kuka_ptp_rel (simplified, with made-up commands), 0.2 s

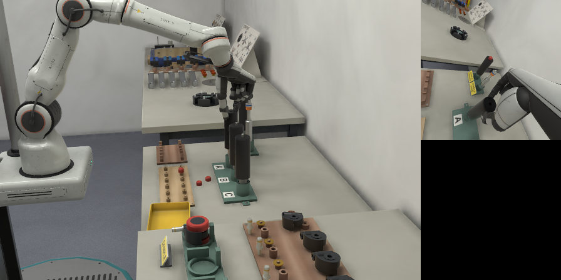R joints 5 20 91 -125 -62 124, 682 68 215, -1 0 -100, 65 76 -1, 24, tips 22 35 176, 22 98 178, 9 64 89, -15 60 79, -31 59 72. Torso joints 397. Base. Camera 425 -1483 701, 11 93 -35, 99 -13 -3

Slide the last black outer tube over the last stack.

PTP_REL {A1 -0.03, A2 0.06, A3 0.16, A4 0.03, A5 0.23, A6 -0.22}
GRIP(9.0)
